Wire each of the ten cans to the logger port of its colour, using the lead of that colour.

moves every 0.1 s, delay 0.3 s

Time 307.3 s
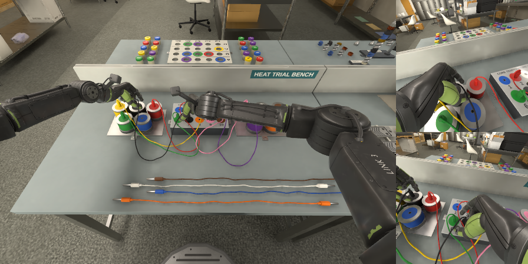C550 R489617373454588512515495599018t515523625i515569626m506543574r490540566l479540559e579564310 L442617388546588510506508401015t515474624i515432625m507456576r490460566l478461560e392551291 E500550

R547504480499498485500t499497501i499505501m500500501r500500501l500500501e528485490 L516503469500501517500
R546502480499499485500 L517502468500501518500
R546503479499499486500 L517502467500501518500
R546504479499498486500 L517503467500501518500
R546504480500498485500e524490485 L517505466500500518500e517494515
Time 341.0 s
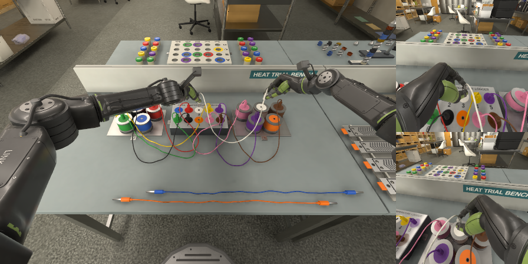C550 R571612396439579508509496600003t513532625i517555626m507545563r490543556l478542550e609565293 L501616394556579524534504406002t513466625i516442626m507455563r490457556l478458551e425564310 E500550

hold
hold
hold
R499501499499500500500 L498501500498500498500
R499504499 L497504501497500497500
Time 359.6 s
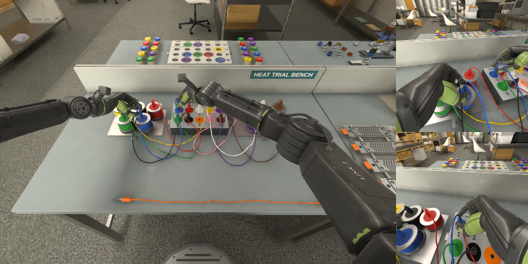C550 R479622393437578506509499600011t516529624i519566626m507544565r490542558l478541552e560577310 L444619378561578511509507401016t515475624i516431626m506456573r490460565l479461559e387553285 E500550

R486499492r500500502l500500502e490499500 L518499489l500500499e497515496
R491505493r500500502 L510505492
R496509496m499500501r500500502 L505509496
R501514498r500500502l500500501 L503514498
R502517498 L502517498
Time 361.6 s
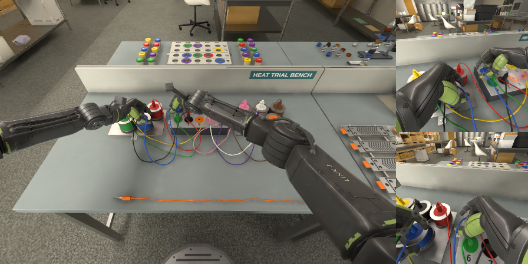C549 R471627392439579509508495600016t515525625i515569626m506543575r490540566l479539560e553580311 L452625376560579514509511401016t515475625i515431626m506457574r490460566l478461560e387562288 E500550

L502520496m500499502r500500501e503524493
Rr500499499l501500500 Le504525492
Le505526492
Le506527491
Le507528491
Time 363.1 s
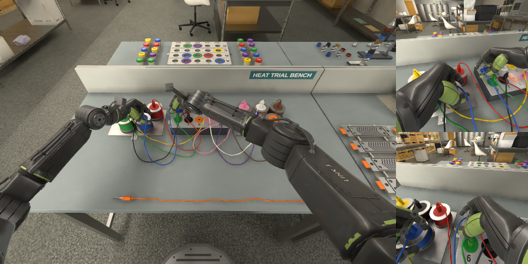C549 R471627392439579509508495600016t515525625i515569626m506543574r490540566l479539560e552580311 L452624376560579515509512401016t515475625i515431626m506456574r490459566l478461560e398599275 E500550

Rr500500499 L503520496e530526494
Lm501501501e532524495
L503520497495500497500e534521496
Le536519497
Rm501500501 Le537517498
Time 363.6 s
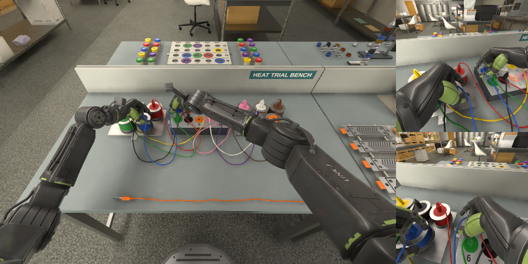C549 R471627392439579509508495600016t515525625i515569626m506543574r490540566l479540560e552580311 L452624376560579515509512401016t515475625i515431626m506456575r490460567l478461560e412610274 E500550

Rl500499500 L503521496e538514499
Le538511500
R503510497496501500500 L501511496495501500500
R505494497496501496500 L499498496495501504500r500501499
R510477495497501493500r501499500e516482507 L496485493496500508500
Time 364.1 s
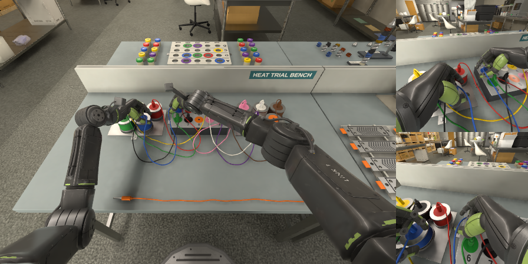C549 R471628392439579509508495600016t515525625i515569626m506543574r490540566l479539560e552580311 L452624376560579515510512401016t515475625i515431626m506456574r490460567l478461560e430617275 E500550

R517463491499500490500t500500499 L494473487499500512500
R526465481500500488500 L497473482500501513500m500501499r500499500
R535478472499500486500m500500499r499501500 L500483481500501512500m500500499
R541492469499499485500 L502494482500501511500
R542500468499499485500e536490496 L502499484500501511500m499499499
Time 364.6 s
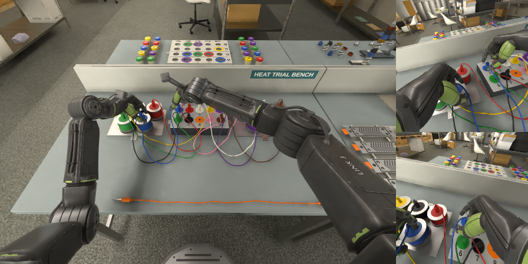C550 R476618387451587507508497600015t515526624i515569626m507543575r491539566l479539560e559573311 L450617370546588511507509401015t515475625i515431626m507457575r490461566l478461559e429615274 E500550

R542503468499499485500e533490495 L501501483500501511500
R542503467500499485500e532491493 L501501481500501511500
R542503467500499485500m499500500e530493492 L502503479500500511500
R542503467499499485500e528493491 L502503478500500512500
R542505467499500485500e527493490 L501504478500501512500
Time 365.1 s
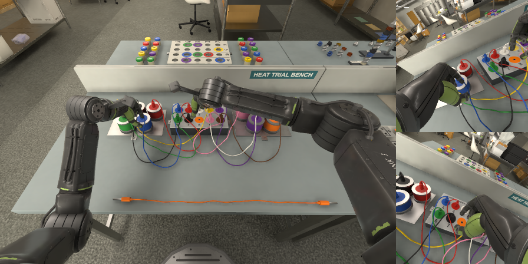C550 R499616371476597506506495600016t515525624i515568626m507544574r490540566l479539560e577567310 L449616361527596511504510401016t515475625i515432626m506456574r490460566l478461559e425616272 E500550

R542504467500500485500e524492490 L501504479500501512500
R542506467499499485500e523494489 L502506477500501513500
R541507468499499485500e523495488 L501506476500501514500
R541508467499499485500e522497487 L501507474500501514500
R541509467500500485500e520498487 L502508472500501515500
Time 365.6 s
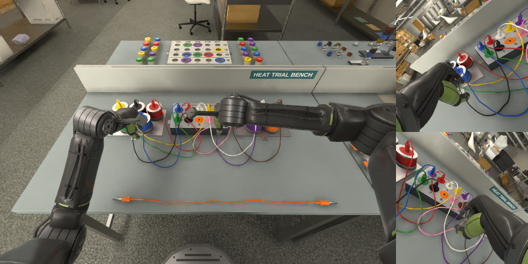C550 R524618352506600507503493600015t515525624i515568626m506544574r490540566l479539560e596562304 L449619349502599511500511401016t515475625i515432626m506456574r490460566l478461559e421618264 E500550

R540510468500500484500e518499487 L502509471500501517500e501506484
R540510468499499484500e517500487 L502509471500501517500e503506484
R540511468499499484500e518501486 L502510471500500517500
R540511468500500484500e516503486 L501510471500500517500
R540511468500500484500e514503486 L501511471499501517500
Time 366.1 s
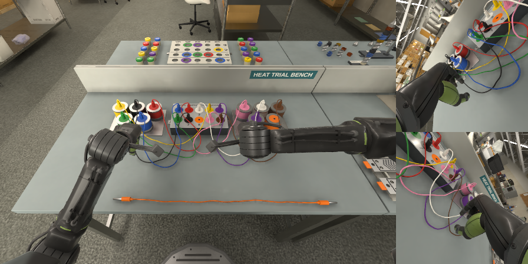C550 R545623337530595507500492600015t515525624i515568626m506544574r490540566l479539560e605561298 L448623336476596512496511401016t515475625i515432626m506456574r490460566l478461559e420620257 E500550

R540511468500500485500e514502485 L500511471499501518500
R539511468500499485500 L500511472500501517500
R539511468499499484500 L501511473500501516500e501504482
R540512468499500485500 L501511474500500515500e507506477
R540512468500500486500e517510474 L500511473500500514500e509506473
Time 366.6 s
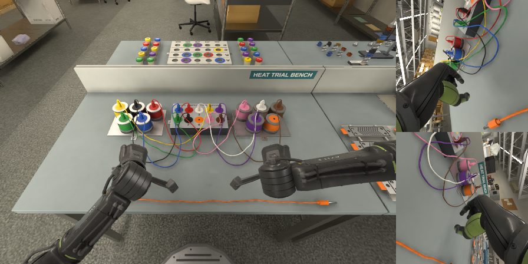C550 R568629320556583508497492600015t515525624i515568626m506544574r490540566l479539560e614562290 L448629320447584512491508401016t515475625i515432626m506456574r490460566l478461559e418622249 E500550

R538512469500500488500e521514464 L500511472500501512500e510505466
R535512471500500491500e522513457 L500513471500501511500e511504460
R530509477500500494500e518507461 L499512475500500509500e508500467
R523507483500499496500e513501469 L499509482500500505500
R513505490500499497500e507501482 L498505491500500502500
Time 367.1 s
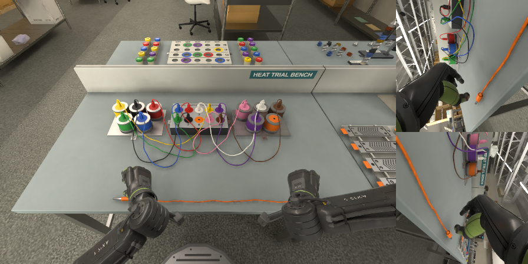C550 R592635302575566508494494600015t515525624i515568626m506544574r490540566l479539560e625568272 L447635305426566513488506401016t515475625i515432626m506456574r490460566l478461559e422624231 E500550

R503502497500500499500
hold
hold
L500500500
hold
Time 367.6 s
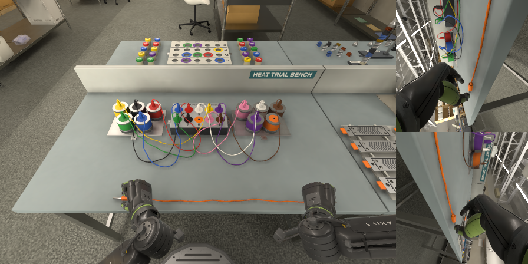C550 R599637297578563509494494600015t515525624i515568626m506544574r490540566l479539560e629569263 L447637300423562513487505401016t515475625i515432626m506456574r490460566l478461560e421624226 E500550

L499500500
R498499501 L498501501
R498499502
hold
L499500500
hold
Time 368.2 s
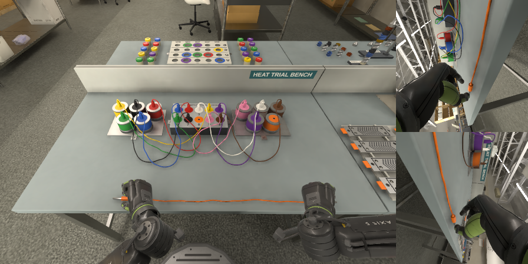C550 R599637298577563509494494600015t515525624i515568626m506544574r490540566l479539560e629569264 L446638300423562513487505401016t515475625i515432626m506456574r490460566l478461559e421624226 E500550

R499500500t500504500i500495500 L499501500t500493500i500506500
R499506500e499505499 L498506500500501500500
R499511500i500494500e498509497 L498511500t500493500i500506500
R500511499t500503501i500494500e498508498 L498511500500501500500t500494500i501506500
R500509499500499500500t500503501i500494500e498505500 L499508500t500494500i501506500
R499505500t500504500i501494500e499503500 L499505500t500494500i501506500
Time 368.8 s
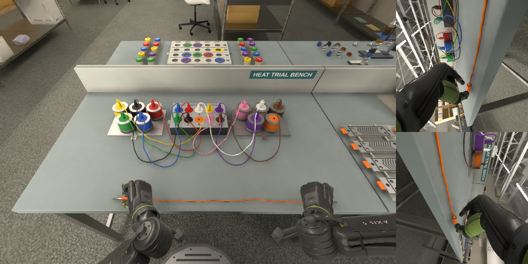C550 R599640298577563509494494600009t515529624i516564626m506543574r490540566l479539560e628571263 L446640300423562514486505401006t515468625i515437626m506456574r490460566l478461559e420623225 E500550

Rt501506500i501494500 Lt501495498i501506498
Rt502507500i500498500 Lt503487495i502514494m500500498r500500498l501499498
R499500500499500500500t502506498i501493497 Lt504480492i504522491m500500497r500500497
Rt503514495i503485494m500500497r500500498l500501498 L499501500t504478491i504522491r500500497l501500497
Rt504520492i504478490r500500497l501500497 Lm500500497r500500497l500500498
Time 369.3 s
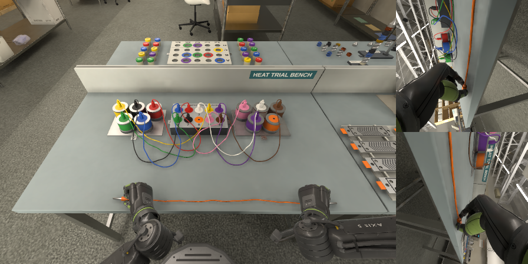C550 R599643298577563509493494600003t513532625i516558627m506543574r490540566l479539560e628573264 L446643300423562514486506401001t514464625i516440626m506456574r490460565l479461559e420623225 E500550

Rt504522492i504478490m500500497r500500497l501500497 Lm501500497r500500497l500500498
R499501500t503521492i503477490m500500497r500500497l501500497 Lt505479492m501500497r500500497l500500498
Rm500500497r500500497 Lm500500497r500500497l501499498
Rm500500497r500500497l500500498
Rm500500497r500501497l500500498 L500499500t506479492m500500497r500499497l500499498
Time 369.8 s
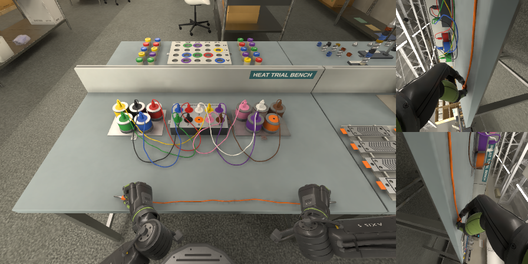C550 R599643298577563509493494600001t514534624i516556626m506544570r490540562l479539556e628572264 L446642300423561515486506401000t513463624i519441626m507456568r490460561l479460555e420623225 E500550

L501496501
Rm500500497r500501498l500501498 L501496506t507479492m500500497l500500498
L501498510t507485495i499516494m500499498r500499499l500499498
Rt504521492m500500497r500501498 L500502509t506491497i498510496m500499498
L500504506t505490497m500499499r499499499
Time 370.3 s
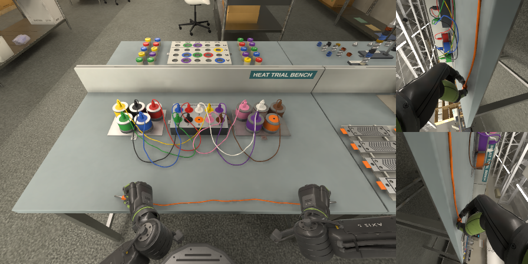C550 R599643298578562509493494600001t513534624i517556626m506544566r490541558l479540553e628572264 L446641301423562514486505401000t514463624i520441626m506456564r490459557l479459552e420623225 E500550

Rm500501498r499501499l500501499 L500503503i500510497r499499499
Lt503487496r499498499
Lt503485495i501512496
Lt504483494i502515494r500499500
Lt503486495i502513495
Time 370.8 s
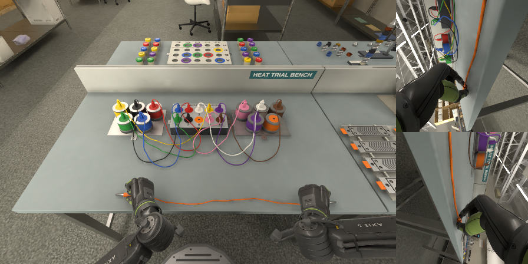C550 R599643298577563509493494600001t513534624i517556626m506545563r490542556l478541551e628572264 L447642304423562514486505401002t516465625i516441626m506455562r490457556l478458551e421624227 E500550

Lt501495499i500504499
Lt500501500i500499500
Lt500503500i499497500
Lt501505500i500495500
Lt501507500i500494500m500500502r500501502l500501501
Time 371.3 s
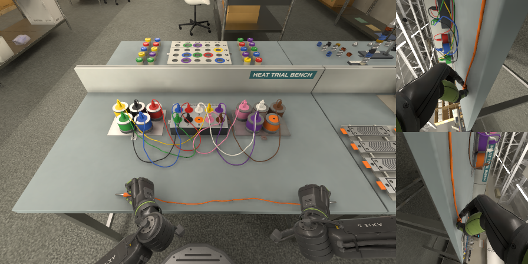C550 R599643298578563509493494600002t513534624i517556626m506545563r490542556l478541551e628572264 L447642304423562514486505401003t515465625i515440626m506455562r490457556l478458551e421624227 E500550

Lt501507500i500497500m500501507r500503504l501502505
Lm500501505r500502507l500502504
Lm500501507l500500504
Rt505521492r500501499 Lt501502500i500501500m500500505r500500504l501501504
Lm500500505l501501504
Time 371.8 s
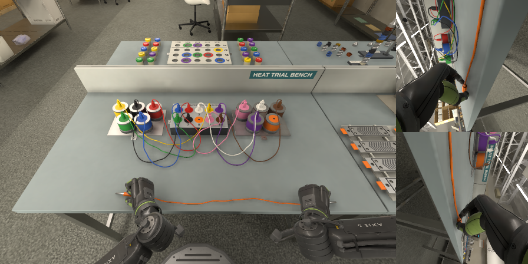C550 R599643298578562509493494600002t513534624i517556626m506545563r490542556l478541551e628572264 L447642304423562514486505401012t515472624i515434626m507456567r490459559l478460554e421624227 E500550

Lt501501500r500500502
hold
Lr500500501
Lt502500501
Lt502499501
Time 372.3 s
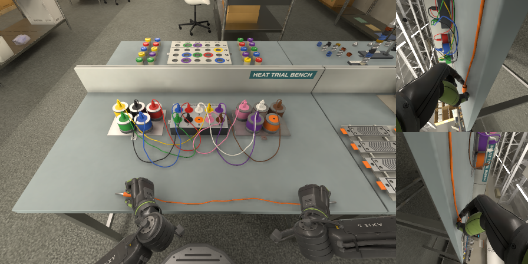C550 R599643298578562509493494600002t514534624i517556626m506545563r490543556l478541551e628572264 L447642304423562514486505401012t514473624i515435626m507456574r490459565l479461559e421624227 E500550

hold
Lt501494500i500506500
L499502501
Lt500493500i500506500
Lt502494500i501506500
Lt502494500i501506500
Lt502492497i501508497
Lt503484494i503515493m500500497r500500497l500499498
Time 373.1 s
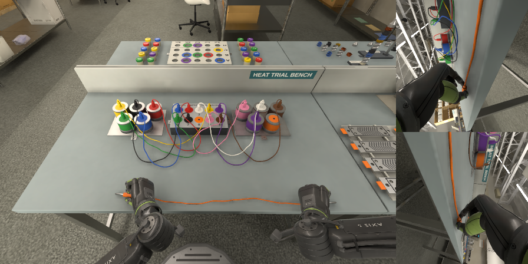C550 R599643298578563509493494600002t514534624i517556626m506545563r490543556l478541551e628572264 L447643304423562514486505401004t513468625i516441626m507456574r490459565l479461559e421624227 E500550

Lt504477491i504522490l501500497
Lt504478492m500500497r500500497l501499497
Lm500500497r500500497l501499498
Lm500500497l500500498
Lm500500497r500500497l500500498
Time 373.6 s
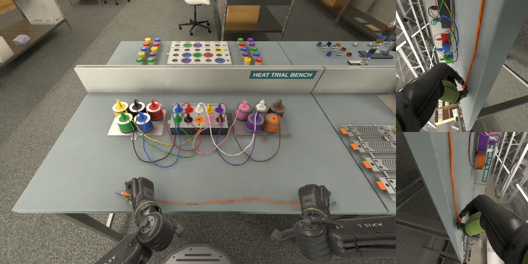C550 R599643298578563509493494600002t514534624i517556626m506545563r490543556l478541551e628572264 L446642304423562515486506401000t513465624i519442626m507456571r490459563l479461556e421624227 E500550

R499496502500500501500 L501498500499500498500
R499485505500500505500 L501488504499500495500t506479492m500500497r500499497l500499498
R499473512500500510500t505519494i503480492l500501500 L500475512499500491500t507482494i500519492m500500497l500499498
R498466521500501514500t504512497i501486495 L500467522500499487500t507488496i498513495m500500497r500499498l500499498
R497465529500501516500t504510497i502489496 L503466529500498485500t507491497i496510496m500499498r500499498
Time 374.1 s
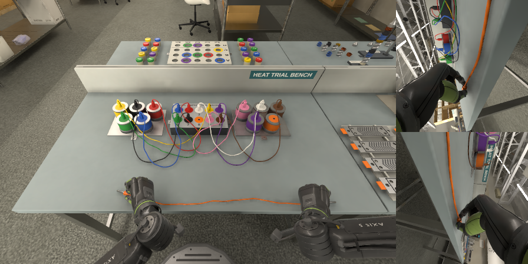C550 R598640299576565509493494600002t514534624i517556626m506545563r490543556l478541551e629570262 L447640305425564514486506401000t512465624i520443626m507456567r490459559l479460553e422624228 E500550

R496469535500501518500t502511497 L508470532500498483500m500499498l500499499e521505538
R495475537500500519500t501513496i502489496 L513475533500498482500i499509497r500499499
R494480537500500519500 L518479534500498482500t501488497
R494484535501501519500t501515496i502486495 L522482533500498482500
R493486534501501518500t501517495i503484494 L525485532501498481500
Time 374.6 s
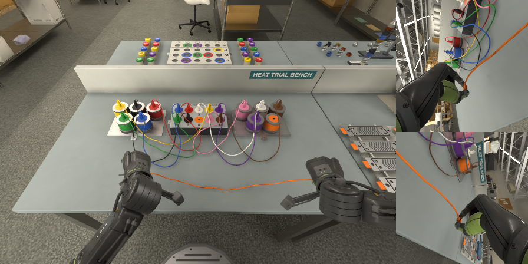C550 R596626313556583508496493600003t516532625i516556626m506545562r490543556l478542551e634558253 L450626318443581512491509401003t517467625i516443625m507455563r490458556l478458551e428626240 E500550

R493488534501500518500t501519494i503482493 L527487531501498481500
R492488534501500518500t501517494i503483493 L527487531501498481500t499490497e523492529
R493488534501501519500t502518494i503482493 L527487531501498481500e507488533
R492489534500501519500t502517494i503483493 L526487530501498481500t499487496i502513495e495486534
R492489534500500518500t502518494i502482492 L526488530501498481500t500485495i503515494e491485533
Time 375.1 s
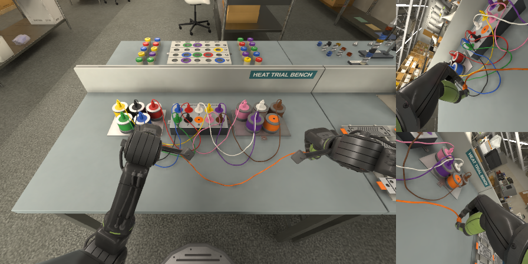C550 R592619332524597508500492600002t515533625i516556626m506545562r490543556l478542551e634554252 L465618336473596511498511401002t517466625i516442626m507455562r490457556l478458551e445625258 E500550

R493489534501500518500t502512496i501487495e496498515 L526488530501498480500t500483494i503517493e491484530
R493490533501501518500t502511497i502490496e495497516 L527488530501498480500t501481493i503518492e491483527
R493490532501501518500t502513496i502487495 L526488530500498481500t502479492i504520491e490482526
R494491531501501518500t502511497i502490497 L525490529500498481500t502478491i504521491e490483523
R494492531501501518500 L523491529501498481500e492485518
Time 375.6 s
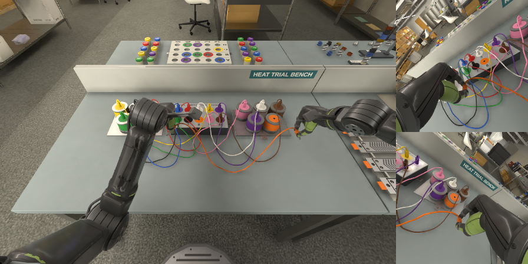C550 R586614352486599507504493600003t514532625i516556626m506545562r490543556l478542551e632553260 L483611354512599511507510401002t515466625i516443625m507455562r490457556l478458551e444616279 E500550

R494493529501500518500i502489496 L521493528501497481500t508481493i495520491e493487514
R495495527501500519500 L517495526501497481500t511481493i501521491e492489512
R496497525500501518500 L514501525501498482500e490492508
R496502522500501516500 L510511523501498483500t510479492e488494505
R497505518501501512500 L506519519501499487500e488496502
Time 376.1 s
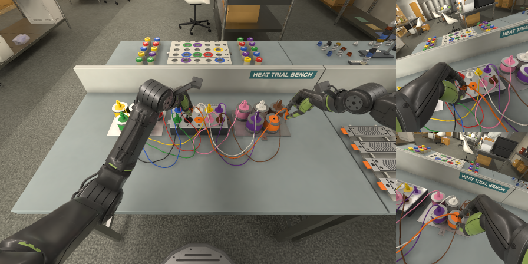C550 R582610369453588508507495600003t514532625i516556626m506545562r490543556l478542551e628555270 L497607370544589512515506401000t510464624i520444626m507455562r490457556l478458551e440608289 E500550

R498507510 L501523512501499493500t510480493i498521490e488497500
R498505504 L499519505e491498500
R499501500500500500500 L498510500t510482494i498519491
Lt509488497i497513495
Lt506490497i497509496
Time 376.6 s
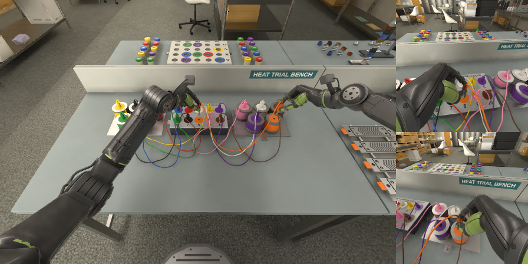C550 R580613378439579508509496600003t514532625i516556626m506545562r490543556l478542551e624561276 L501615379560579514518504402000t513465624i521444626m507455562r490457556l478458551e433605290 E500550

R499499499 Li499508497
Lt500488496
Lt499489496
R498498498 L499498499
hold
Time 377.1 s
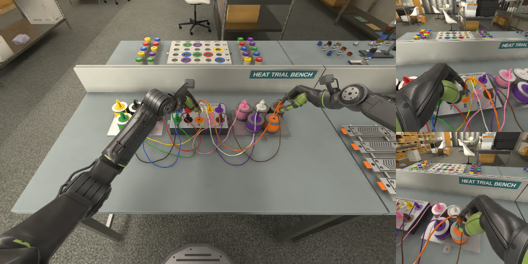C550 R581613378439579508509496600003t514532625i516556626m506545562r490543556l478542551e624561276 L501616379560579514518504402002t519466625i516442625m507455562r490457556l478458551e433605290 E500550

Lt499490497
hold
hold
hold
hold
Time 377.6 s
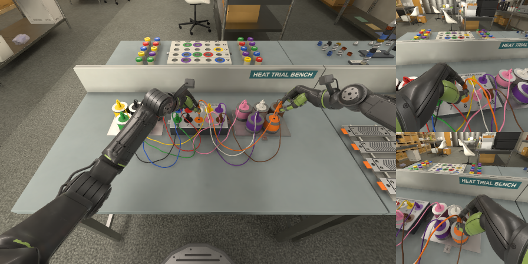C550 R580613378439579508509496600003t514532625i516556626m506545562r490543556l478542551e624561276 L501616379560579514518504402003t517466624i516442626m507455562r490457556l478458551e433605290 E500550

R498501499499500500500 L498500499503500500500
R498503499497500500500 L499502499506500501500t499490497i502510496
R498505499 L499505499505500501500
R499504500 L499506499
R499503499 L499505499
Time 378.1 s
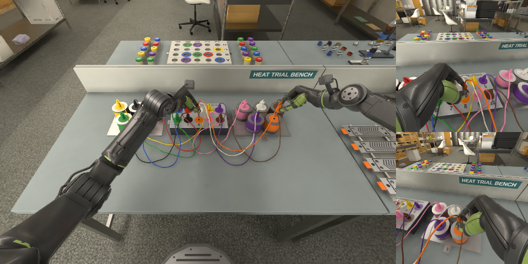C550 R580614378439579506509499600003t514532625i516556626m506545562r490543556l478542551e623561277 L501617380559579517518508402003t516466624i516442625m507455562r490457556l478458551e433606289 E500550

R499503499 L499504499
R499504499 L499504499
R499504499 L499504499
Lt501489497i501511497
L499503499t501486496i502513496
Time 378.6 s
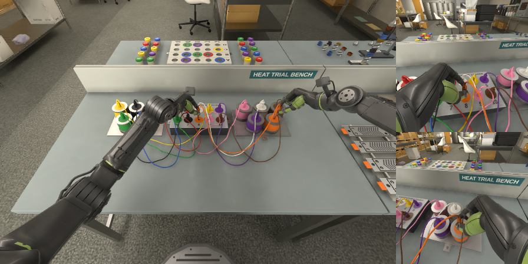C550 R580616378439579506509499600003t514532625i516556626m506545562r490543556l478542551e623562278 L501620380559578519518510402002t514466624i516442625m507455562r490457556l478458551e433608287 E500550

Lt501484495i502515494
Lt502482494i503517493
R499499499 Lt502479493i503520492
L499499498t502478492i504521491
L499495498
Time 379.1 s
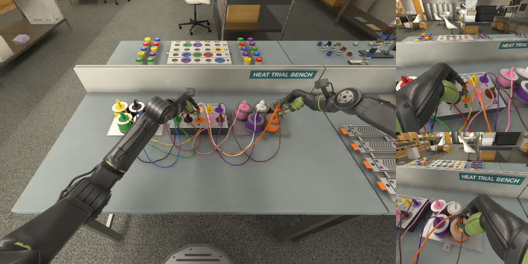C550 R580617378439579506509499600003t514532625i516556626m506545562r490543556l478542551e622563278 L501620380559578519518511402002t514466624i516443625m507455562r490457556l478458551e433608287 E500550

L499492499
L499490499t503485495i503515494
L499492499t502490498i502510497
hold
Lt502490497
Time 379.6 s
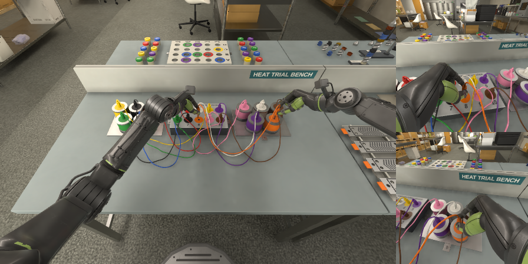C550 R580618378439579506509499600003t514532625i516556626m506545562r490543556l478542551e622563278 L501618380559578519518510402002t513466624i516443625m507455562r490457556l478458551e433607287 E500550

hold
L499500499499500500500
L500501499493500498500
L500501500488500497500e499487513
L500503500491500498500e495487512
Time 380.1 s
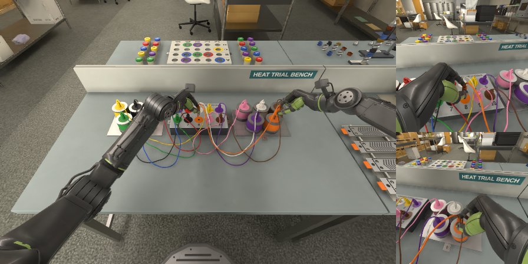C550 R580618378439579506509499600003t514532625i516556626m506545562r490543556l478542551e622563278 L501617380559579518518509402002t513466624i516442626m507455562r490457556l478458551e433607288 E500550

L498504499496500499500t503488497i501511496
L499504498t503489497i501510496
L499503499
L499504499
L499505499
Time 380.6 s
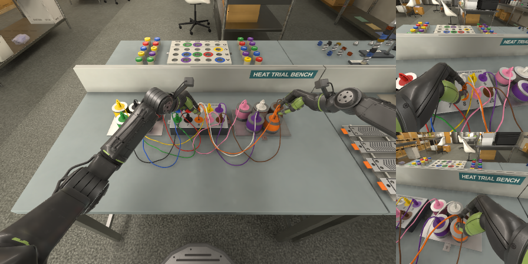C550 R580618378439579506509499600003t514532625i516556626m506545562r490543556l478542551e622563278 L501619379562578508518496402002t513466625i516443625m507455562r490457556l478458551e432603291 E500550

hold
hold
hold
hold
hold
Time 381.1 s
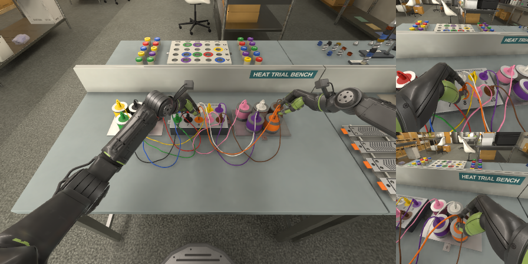C550 R580618378439579506509499600003t514532625i516556626m506545562r490543556l478542551e622563278 L501621379562578508518497402003t514466625i516443625m507455562r490457556l478458551e432604291 E500550

L500498499
hold
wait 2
R499503499t502514495i502487495 L499503498t502486496i502513496
R499507499t502515495i502486495 L499507498
R499509499 L499510499t502485495i502514495
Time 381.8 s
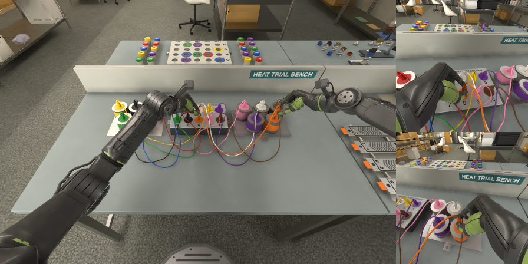C550 R580618378439579506509499600003t514532625i516556626m506545562r490543556l478542551e622563278 L501621379562578508518497402003t514466625i516443625m507455562r490457556l478458551e432604291 E500550

R499511499t502516495i502485494 L499512499t503484495i503515494e499500499
R499510499t502519494i503481493 L499511499t502481494i503518493
Rt503522493i504479491 Lt503478492i504521491
Rt503525491i505476489 Lt503475490i504523489
Rt503528489i505474487 Lt504472489i505526488
